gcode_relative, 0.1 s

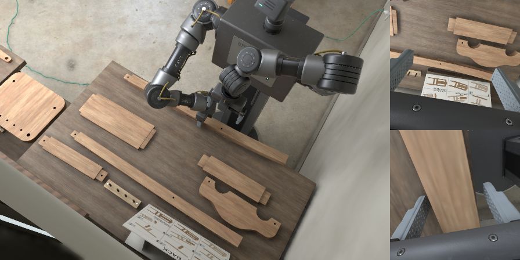R 219 -119 22, 0 1 -100, -100 -3 0, 76. L 387 17 520, 0 0 -100, 0 100 0, 110. Base. Camera 938 159 1551, -38 -17 -91, -54 84 7

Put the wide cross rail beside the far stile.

T1 G91 G1 X1.1 Y1.6 Z15.8
